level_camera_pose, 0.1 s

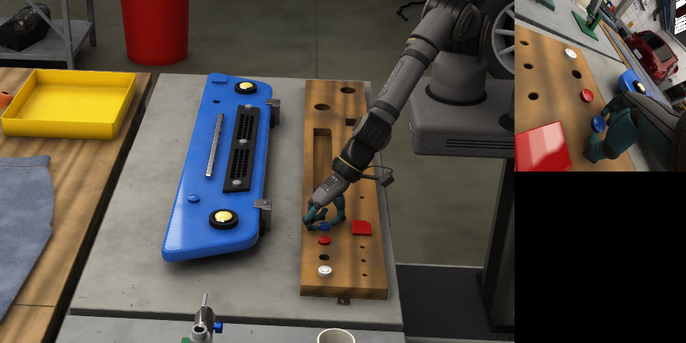R 150 971 1441, 0 100 -1, -89 0 -45, 21, tips 13 16 90, 14 62 92, 5 37 62. Base. Camera 969, 1 50 86, 100 -2 0
R538743610500600499411500455021t500500500i500500500m500500500 B500500500

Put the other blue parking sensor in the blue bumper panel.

R538743610500600500411500455014t501505500i500495500
